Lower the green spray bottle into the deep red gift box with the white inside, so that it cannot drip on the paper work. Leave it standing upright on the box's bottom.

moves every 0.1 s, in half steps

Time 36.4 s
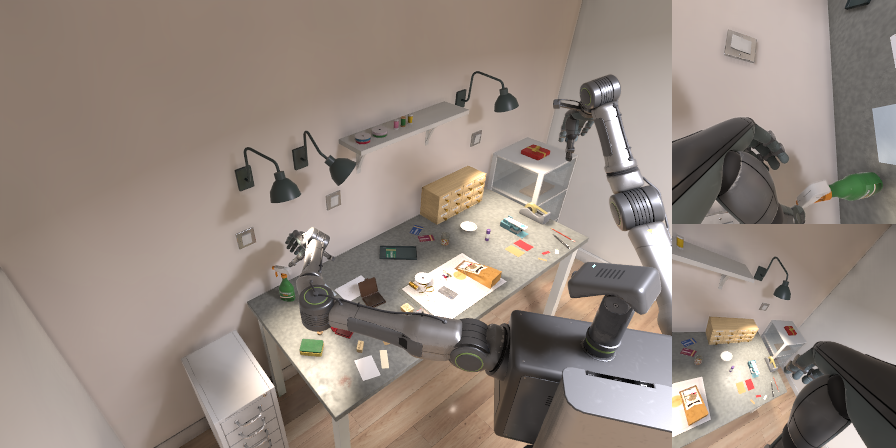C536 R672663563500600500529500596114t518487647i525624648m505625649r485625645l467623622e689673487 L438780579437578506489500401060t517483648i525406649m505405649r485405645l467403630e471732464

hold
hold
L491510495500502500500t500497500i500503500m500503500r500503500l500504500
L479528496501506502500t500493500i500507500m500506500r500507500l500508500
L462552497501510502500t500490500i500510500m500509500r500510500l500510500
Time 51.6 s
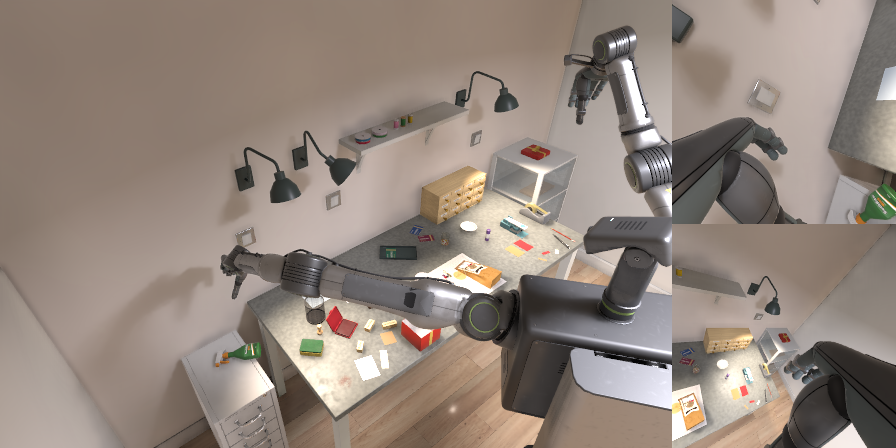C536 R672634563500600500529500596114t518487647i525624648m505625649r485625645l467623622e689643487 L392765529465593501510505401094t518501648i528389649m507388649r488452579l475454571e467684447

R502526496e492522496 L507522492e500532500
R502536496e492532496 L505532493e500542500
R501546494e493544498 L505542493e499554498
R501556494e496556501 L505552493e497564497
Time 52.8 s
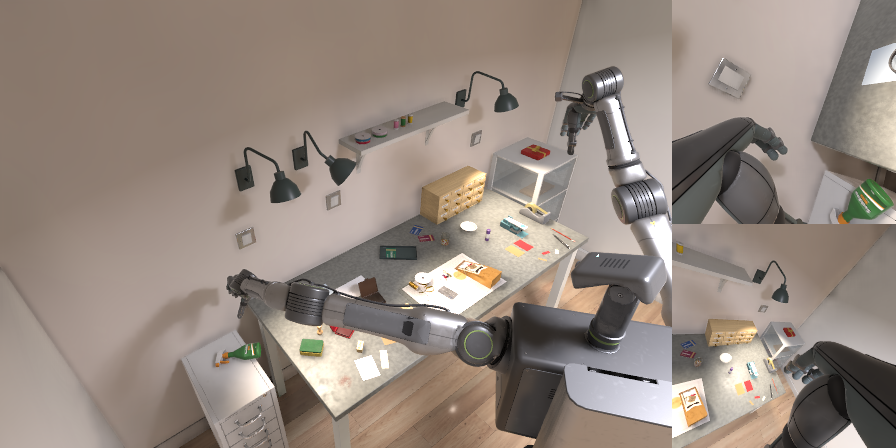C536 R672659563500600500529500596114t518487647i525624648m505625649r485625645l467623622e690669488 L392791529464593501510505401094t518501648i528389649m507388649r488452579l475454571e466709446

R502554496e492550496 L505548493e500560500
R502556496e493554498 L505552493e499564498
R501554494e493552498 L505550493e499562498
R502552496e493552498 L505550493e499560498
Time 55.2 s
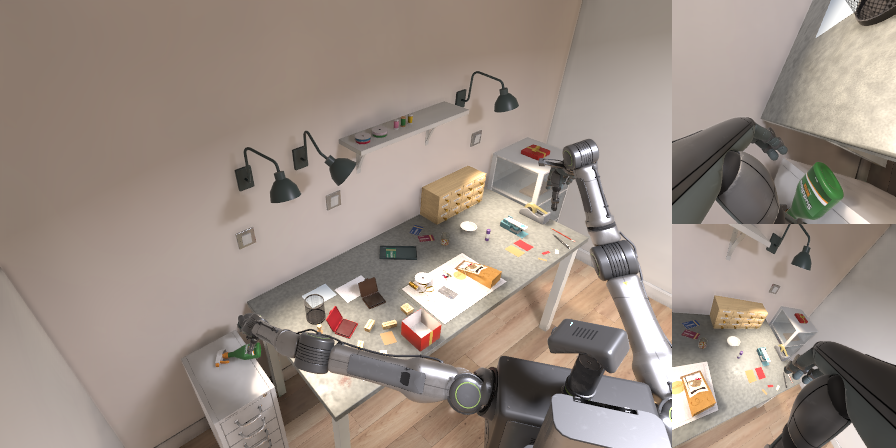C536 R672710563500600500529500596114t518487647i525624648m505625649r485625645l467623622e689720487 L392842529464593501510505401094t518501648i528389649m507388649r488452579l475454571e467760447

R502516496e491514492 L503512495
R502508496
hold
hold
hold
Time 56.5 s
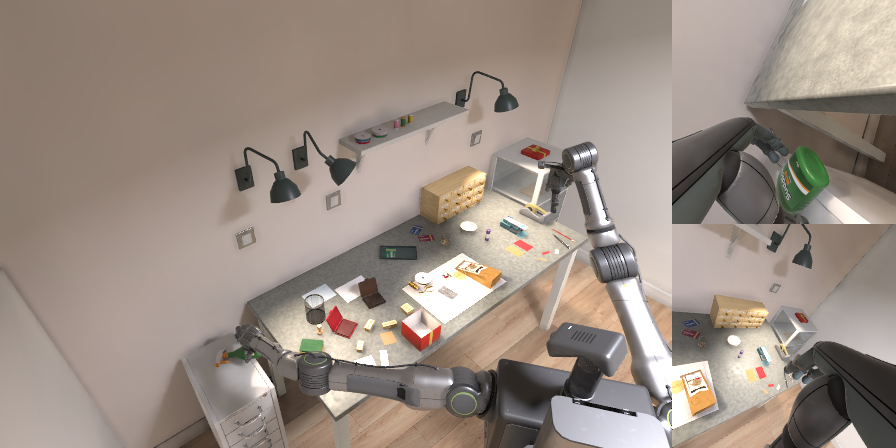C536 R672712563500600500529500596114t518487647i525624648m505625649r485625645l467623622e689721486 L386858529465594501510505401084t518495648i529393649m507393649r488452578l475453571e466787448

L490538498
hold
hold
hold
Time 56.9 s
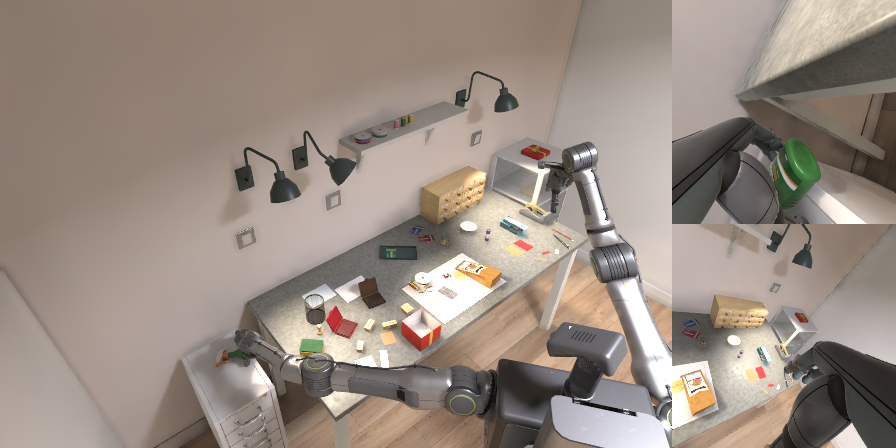C536 R672712563500600500529500596114t518487647i525624648m505625649r485625645l467623622e689722486 L385863529465594501510505401084t518495648i529393649m507393649r488452578l475453571e467794452

hold
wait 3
L502498499
L500500500
hold
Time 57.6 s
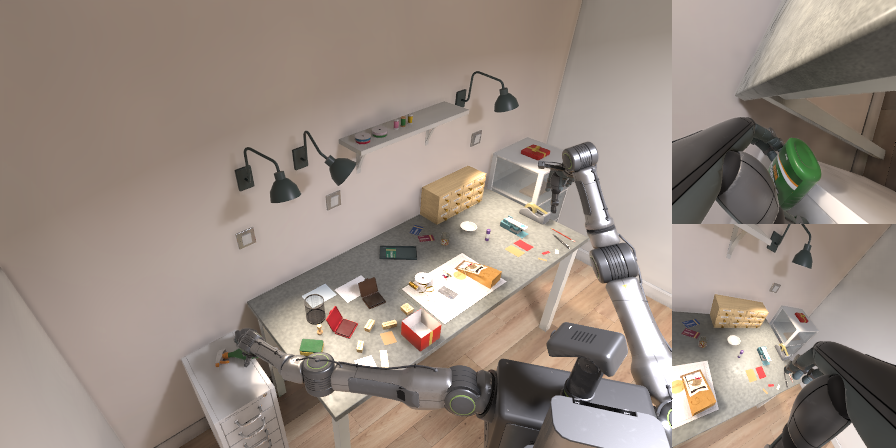C536 R672712563500600500529500596114t518487647i525624648m505625649r485625645l467623622e689721486 L384863529465594501510505401085t518496648i529393649m507393649r488452578l475453571e468794452

hold
Lt500499500
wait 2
Lt500496500i500501500m500502500
Lt500493500i500505500m500506500
Lt500490500i500508500m500509500
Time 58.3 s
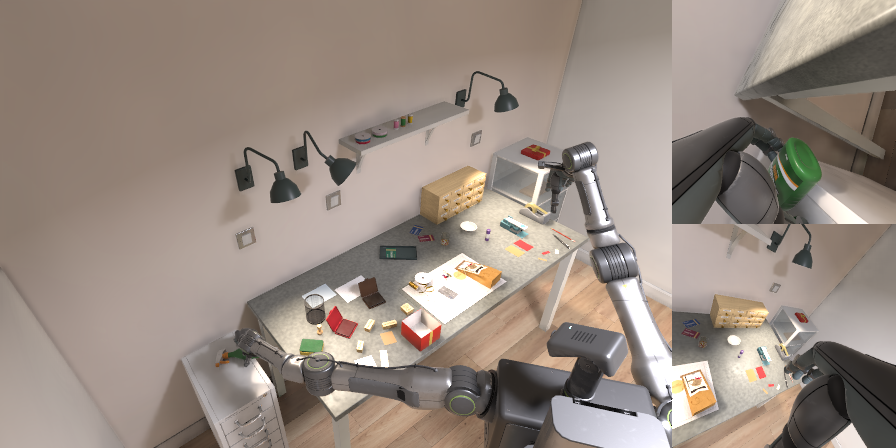C536 R672712563500600500529500596114t518487647i525624648m505625649r485625645l467623622e689721486 L384863529465594501510505401082t517495648i529395649m507396649r488452578l475453571e468795453

Lt500488501i500510500m500510500
L503498497t501487501i500511500m500511500
Lt501489500i500511500m500511500
Lt502490500i500510500m500499500
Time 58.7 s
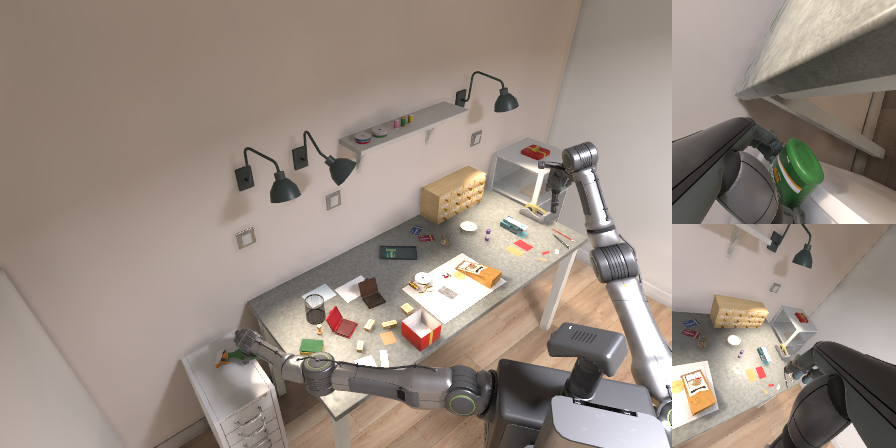C536 R672712563500600500529500596114t518487647i525624648m505625649r485625645l467623622e689721486 L384863529465593501510505401059t516484648i529408649m507407650r488452578l475453571e468795453

Lt502503500i500505500
Lt502494499i499503499m500505498
Lt503480497i498510498m500514497r500499497l500500497
Lt504466493i498515497m500519496r500500496
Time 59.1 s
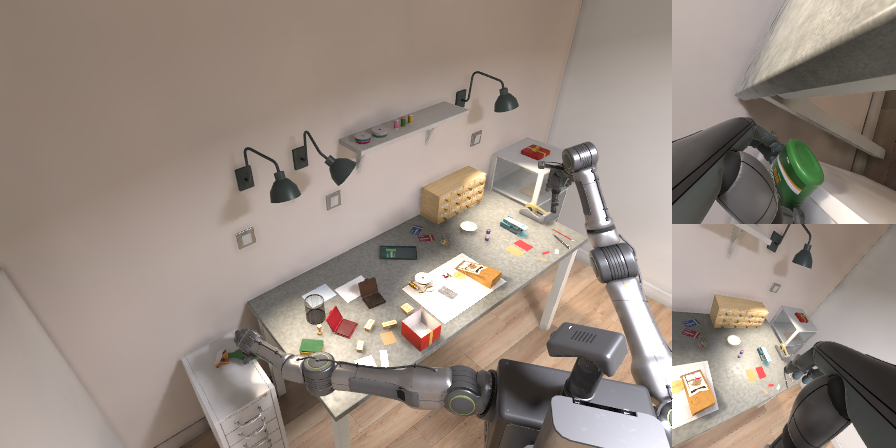C536 R672712563500600500529500596114t518487647i525624648m505625649r485625645l467623622e689721486 L384864529465593501510505401057t516485648i528411649m507408649r488452578l475453570e468795453

Lt504463492i498515497
Lt504462491i498517496m499518495r500500497l501499497
Lt504463492r500500497
Lr500500497l501499497
Lr500500497l500500497
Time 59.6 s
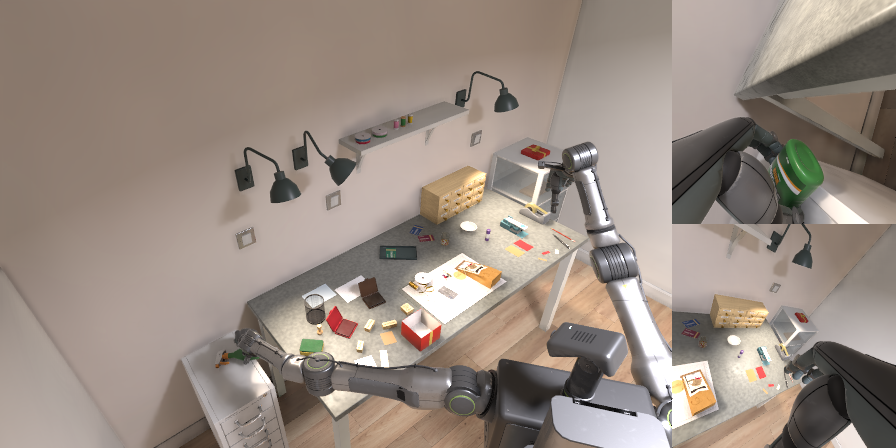C536 R672712563500600500529500596114t518487647i525624648m505625649r485625645l467623622e689722486 L384864529465594500510504401055t516484648i528412649m507409649r489452572l475452565e468795453

Li499516497r500499497
Lr500499497l500500497
hold
L503488497r499499498l500499498
L502478499
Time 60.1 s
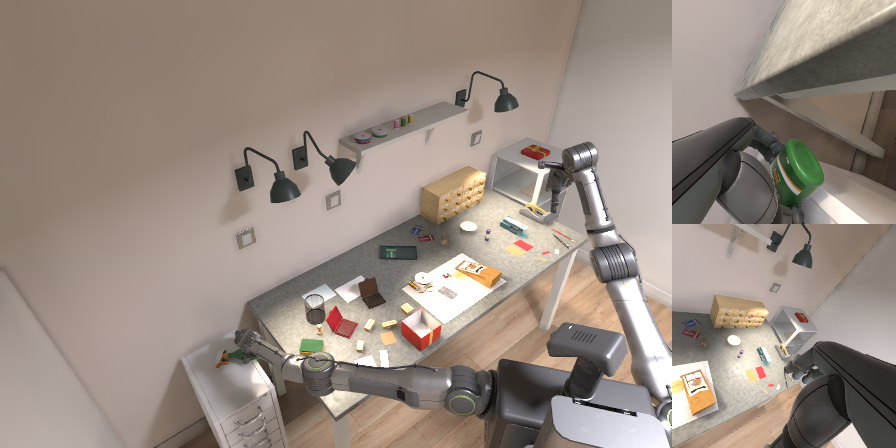C536 R672712563500600500529500596114t518487647i525624648m505625649r485625645l467623622e689722486 L384864529465594501510504401055t516484648i529413649m507409649r489452569l475452562e468795453

L502456499
L503432497t504462491r500498499l500499499
L505408496501500502500
L505388496
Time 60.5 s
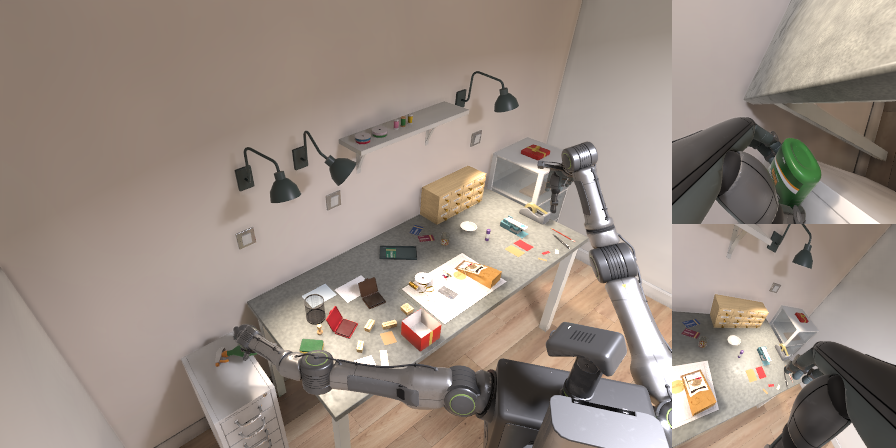C536 R672712563500600500529500596114t518487647i525624648m505625649r485625645l467623622e689721486 L384856529465594501510505401055t518483648i529412649m507409649r488450567l474451560e467788451

L505380496
L505378496t501463491m500519495r499499499
L505380496
L505384496
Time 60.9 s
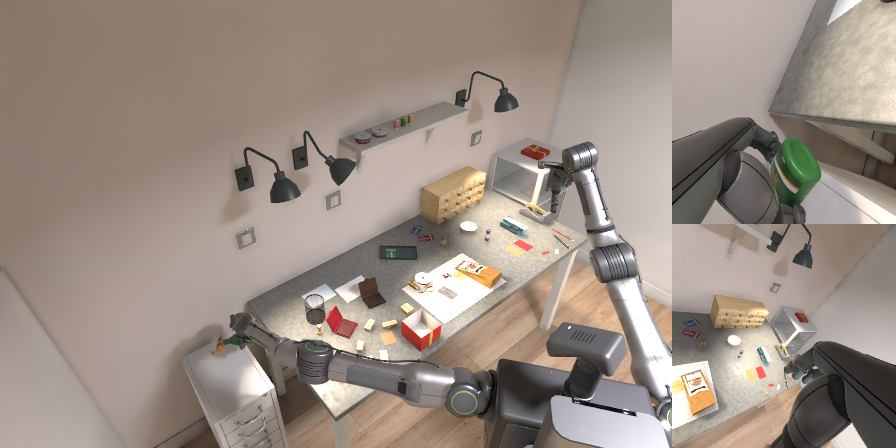C536 R672712563500600500529500596114t518487647i525624648m505625649r485625645l467623622e689722487 L384838529464593501510505401055t518483648i529412649m508409649r488449567l474451560e466772449

L505396496
L506414495
L507440497
L507464497
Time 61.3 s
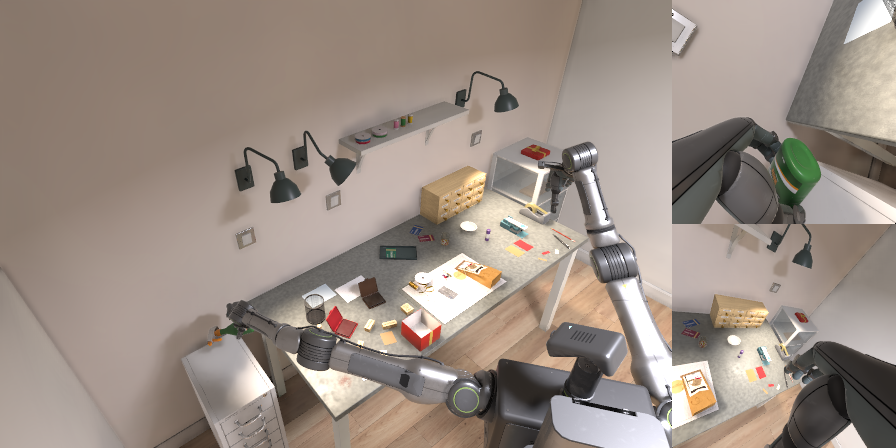C536 R672712563500600500529500596114t518487647i525624648m505625649r485625645l467623622e689722487 L384824530464593502510505401055t518483648i529412649m508409649r488449567l474451560e468761452

hold
Lt500464491
hold
hold
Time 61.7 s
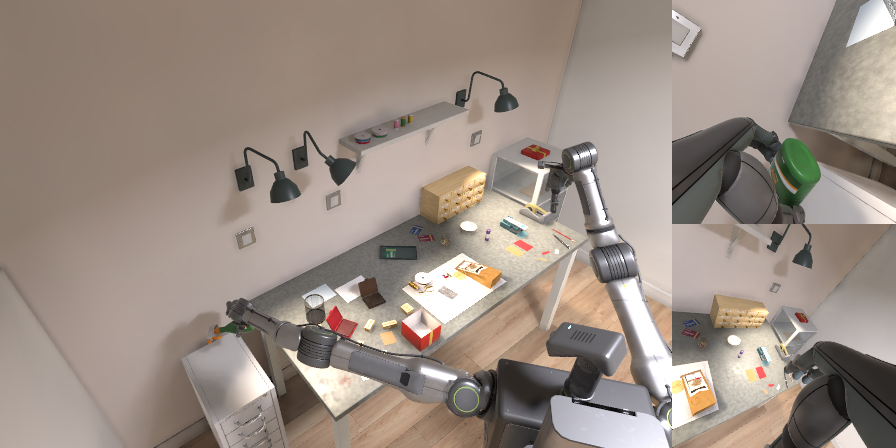C536 R672712563500600500529500596114t518487647i525624648m505625649r485625645l467623622e689722486 L384823530464593501510505401055t517483648i529412649m508408649r488449567l474451560e469760452

hold
hold
L513492500499498498500
L519492508497496497500
L531492519495494494500
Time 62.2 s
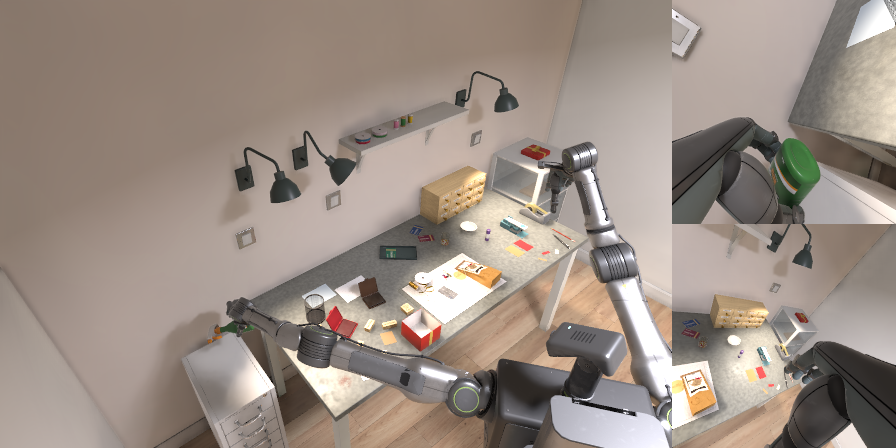C536 R672712563500600500529500596114t518487647i525624648m505625649r485625645l467623622e689722487 L384823531465594501511505401055t517483648i529412649m508408649r488449567l474451560e469760452

L541492529494494492500
L549492538494492492500
L555490546492490493500
L559488550492488493500
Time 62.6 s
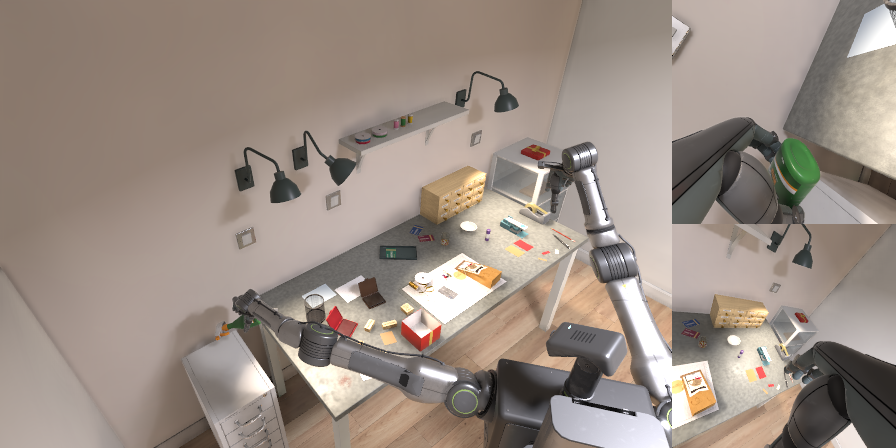C536 R672712563500600500529500596114t518487647i525624648m505625649r485625645l467623622e689722487 L391823536470595496515500401055t517483648i529412649m508408649r488449567l474451560e469761455

L561488553491486495500
L561488553492484496500
L562488555493484498500
L562486558496482501500
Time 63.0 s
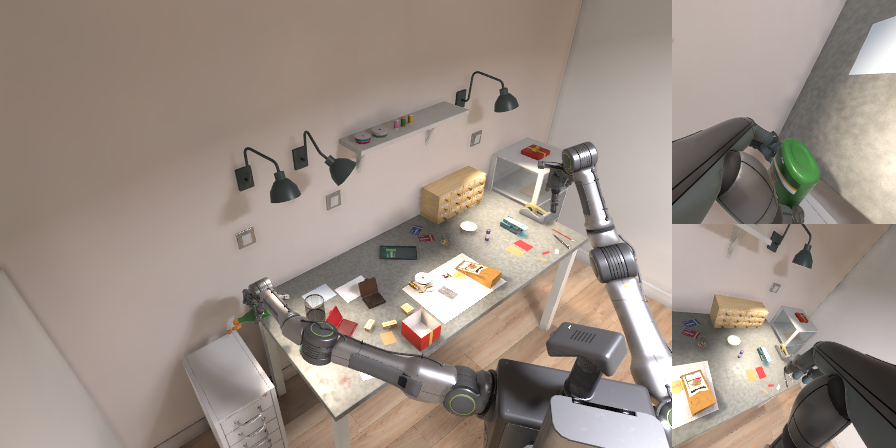C536 R672712563500600500529500596114t518487647i525624648m505625649r485625645l467623622e689722487 L400822546473596488523495403054t517483648i529412649m508408649r488449567l474451560e470764459

L565488558496480501500
L566490562495478504500
L567490564495476507500
L570492567496474508500
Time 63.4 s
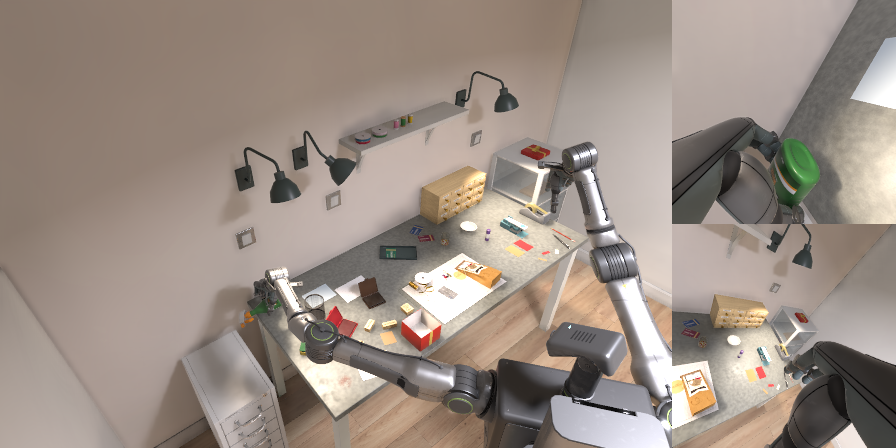C536 R672712563500600500529500596114t518487647i525624648m505625649r485625645l467623622e689722487 L410822556474595483534492406054t517482648i529412649m508408649r488449567l474451560e471771465

L571492569496472511500
L574494569497470513500
L574498569497468515500
L563514559498468517500
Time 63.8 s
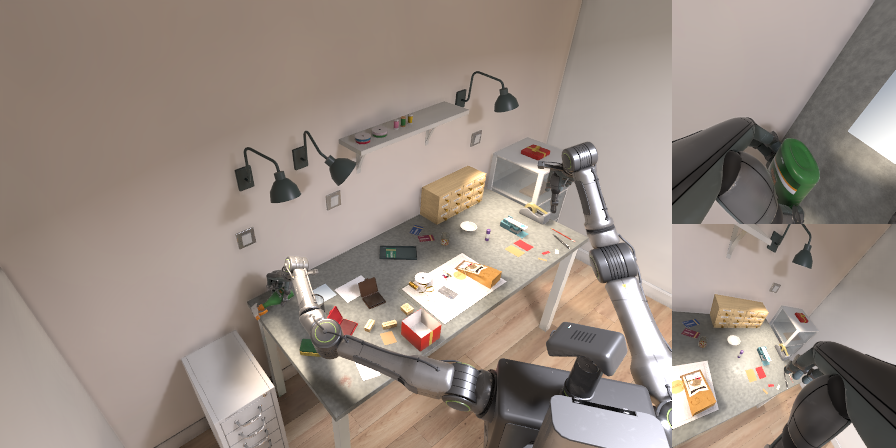C536 R672712563500600500529500596114t518487647i525624648m505625649r485625645l467623622e689722487 L420822566473594477548492412054t517482648i529412649m508408649r488449567l474451560e476782477

L549532545497470515500
L529544526497478513500
L516548510
L506540501t502464492m499521493
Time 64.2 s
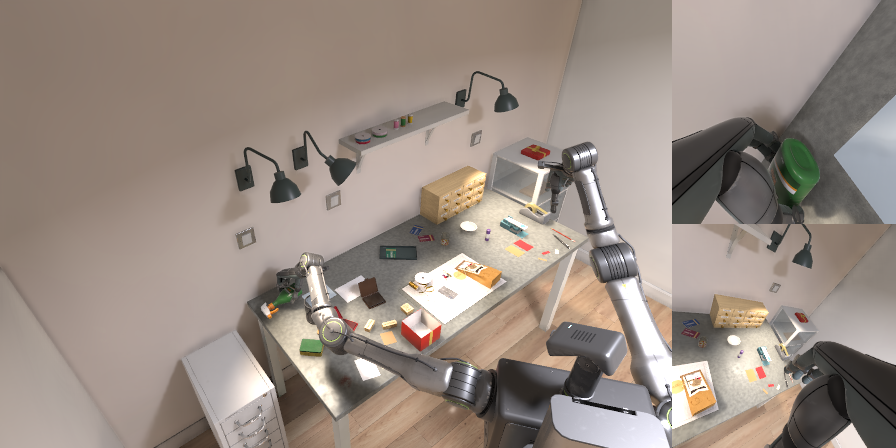C536 R672712563500600500529500596114t518487647i525624648m505625649r485625645l467623622e689722487 L427828573470591471562495421054t517482648i529412649m508408649r488449567l474451560e482791486

L503532497
L502522496
L502514496
L502506496
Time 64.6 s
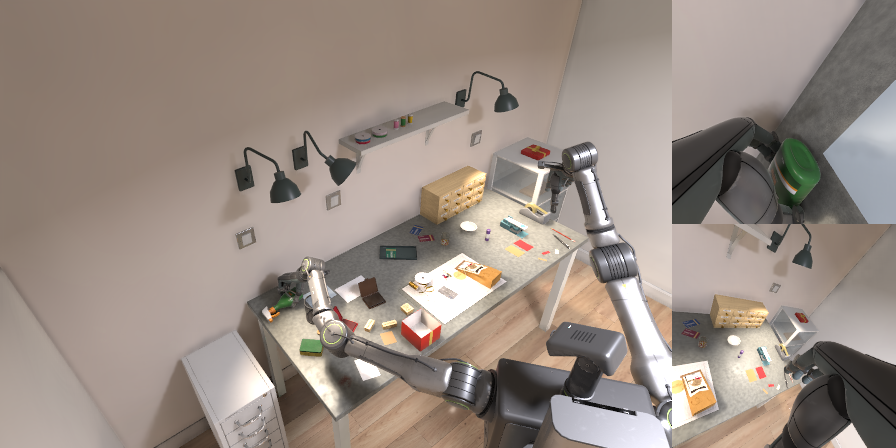C536 R672712563500600500529500596114t518487647i525624648m505625649r485625645l467623622e689722487 L427833573470591471562496422054t517483648i529412649m508408649r488449567l474451560e483794486

hold
hold
hold
L500504497t501481498i499508499m500510498
Lt500499500i501500500m500500501
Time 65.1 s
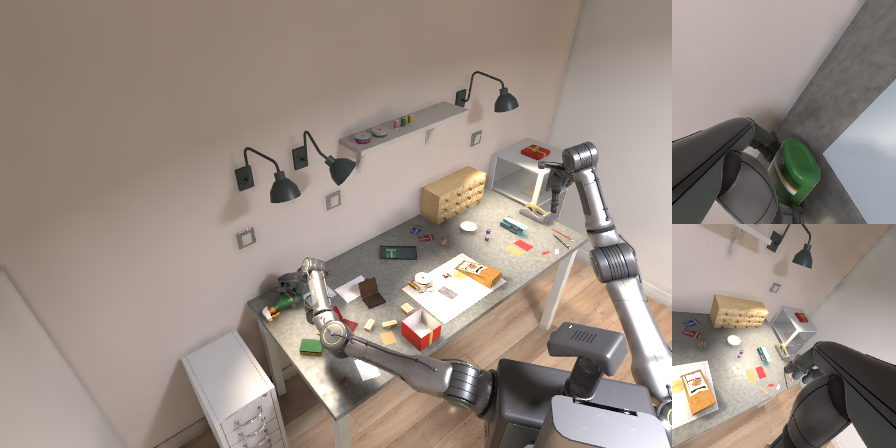C536 R672712563500600500529500596114t518487647i525624648m505625649r485625645l467623622e689722487 L427833573469591472562496421055t517483648i529413649m507409649r488449567l474451560e482795486

Lt500500499i500499500m500499500
Lt500499500i500498500
Lt500499500m500499500
Lt500499500i500497501m500498500
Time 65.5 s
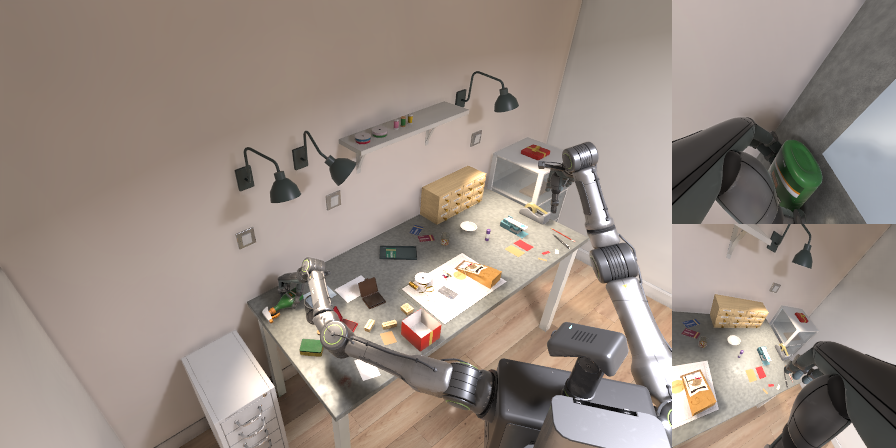C536 R672712563500600500529500596114t518487647i525624648m505625649r485625645l467623622e689722486 L427834573469591472562497421059t517487648i528413649m507408649r488449567l474451560e483795486

Lt500501500i501492501m500495500r500500501l500500501
Lt500502500i500485501m500492500r500500504l500501502
Lt500505500i500479500m500490500r500503507l501502506
Lt501506500i500478499m500491500r500501504l502503505
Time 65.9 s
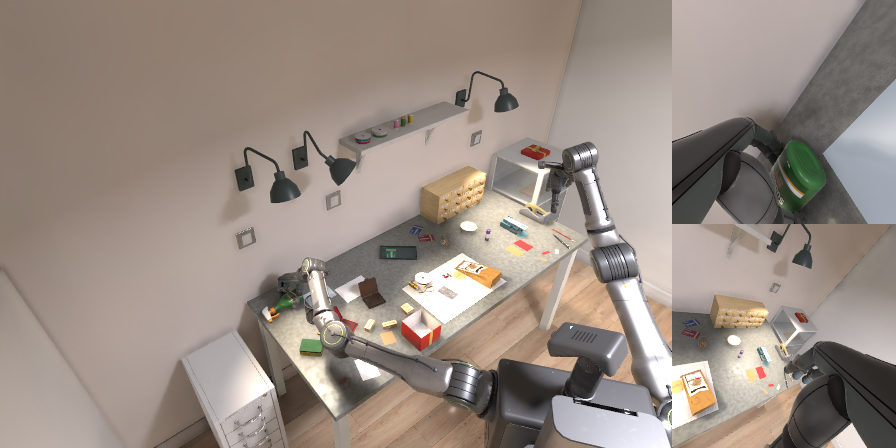C536 R672712563500600500529500596114t518487647i525624648m505625649r485625645l467623622e689721486 L427833573469591471562497421071t517490648i527402649m508400649r488450570l474452563e483795486

L502504496t501504500i501482498m500495500r500502506l501502506
Lt501501500m500499500r500501505l500501504
L503494497r500502504l500499503
L506482501t500499500i501499500r500500502l501500502
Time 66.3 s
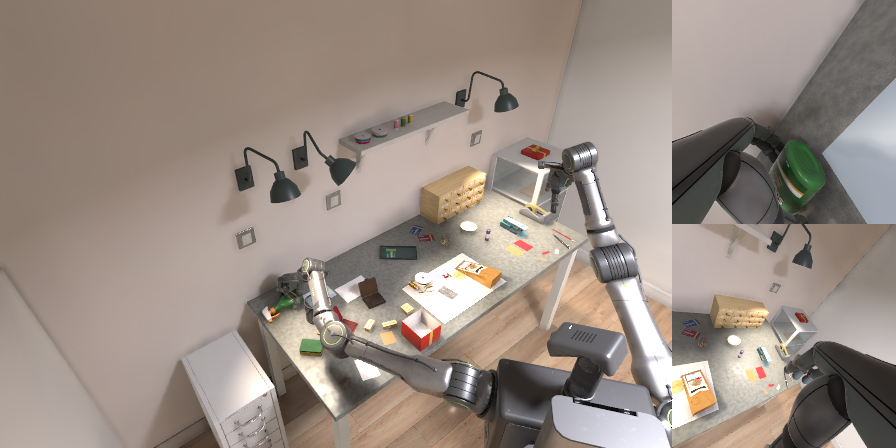C536 R672712563500600500529500596114t518487647i525624648m505625649r485625645l467623622e689721486 L427834573469591471562496421086t518494648i528386648m508395649r488452577l474454569e482795486

L508466504499500498500i501502501r500500502l501500502
L511452504i500508502
L511446504i500509501
L511448504
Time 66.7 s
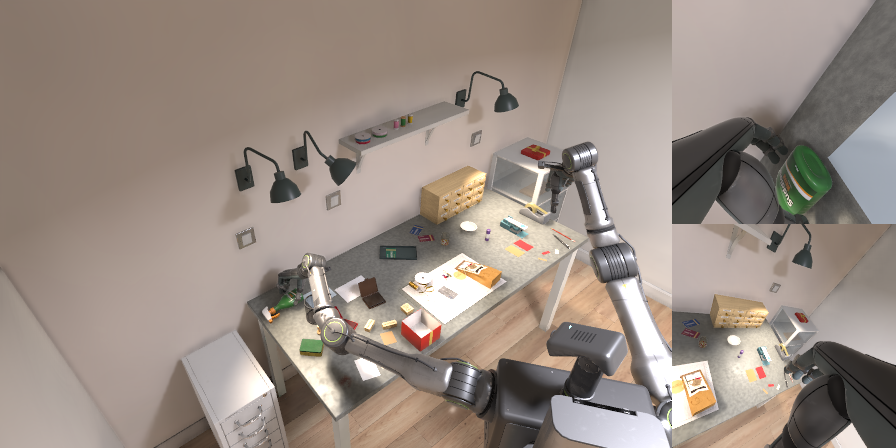C536 R672712563500600500529500596114t518487647i525624648m505625649r485625645l467623622e689722486 L429828574470591471562495421082t518493648i528392649m508395649r488452579l475454571e483792488

L508458504
hold
hold
L502492499
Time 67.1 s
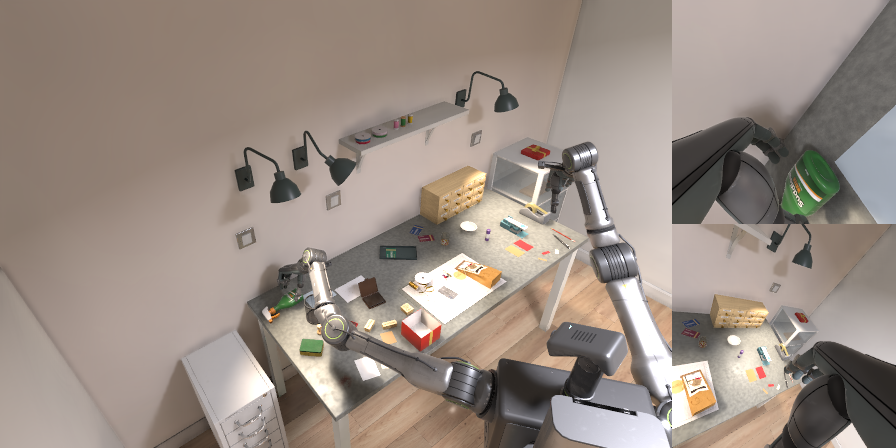C536 R672712563500600500529500596114t518487647i525624648m505625649r485625645l467623622e689722487 L429824575470591471562495422080t518493648i528395649m508395649r488452579l475454571e484790489

hold
hold
L494494489505500493500t500499500i500503500m500502500
L484492480510500490500t500495500i500506500m500505500
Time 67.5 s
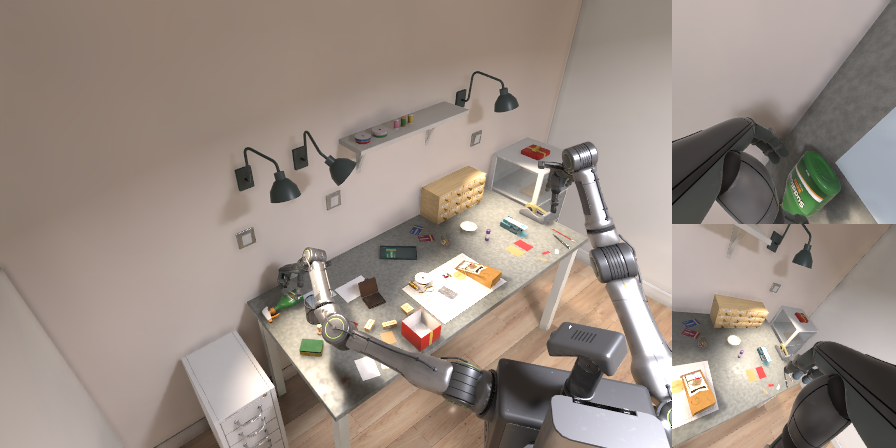C536 R672712563500600500529500596114t518487647i525624648m505625649r485625645l467623622e689722486 L429823575470591471562495421080t518493648i528395649m508396649r488452579l475454571e484790489

L473488473516500482500t500492500i500509500m500509500
L469488468521500475500t500489500i500511500m500510499
L468488467527500470500t500489500i500511500m500511499
L465490464529498466500t500489500i500511500m500511500
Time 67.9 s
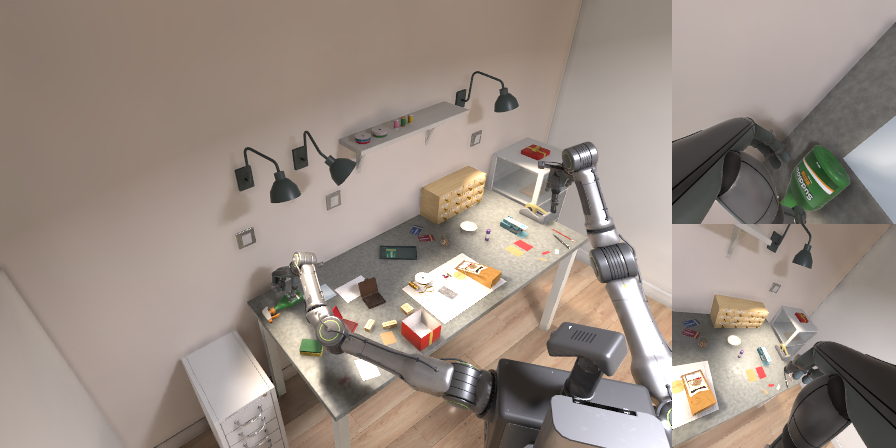C536 R672712563500600500529500596114t518487647i525624648m505625649r485625645l467623622e689722486 L425822572481596480561496421057t518482648i528408649m508407649r488452579l475454571e479784481

L464492462531498465500t500490500i500506500m500510500
L461494462532498464500t500492500i500504500m500504500
L461496462532498464500t500497500i500504500m500503500
L461498462534498465500t500501500i500500501m500501500
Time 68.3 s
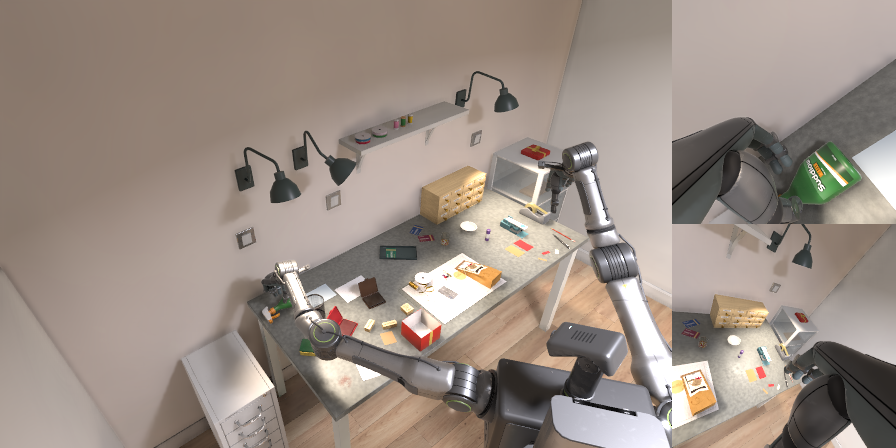C536 R672712563500600500529500596114t518487647i525624648m505625649r485625645l467623622e689722486 L420822567500600497561497421039t518472648i528415649m507415649r488452579l475454571e473777471

L464500465530498468500t500494498i499503499m500505499r500500498l500500499
L466500468527498470500t500499500i500501500m500501500r500501500l500499500
L472502471522500477500t500495499i500504499m500502499r500500499
L477504475518500481500t500490498i500506499m500504499r500500497l500499498
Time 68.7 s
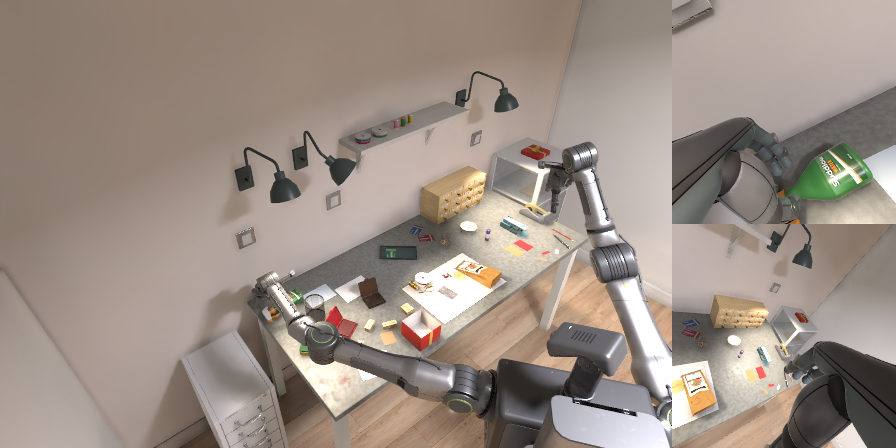C536 R672712563500600500529500596114t518487647i525624648m505625649r485625645l467623622e689721486 L415823563517598512561499421035t518470648i528418649m507418649r488452578l474453571e472774467

L486502480t500501500i500499500m500500501r500500501l500501500
L494500487i500498501m500498501r500500501
Ll501500501
Ll501500501
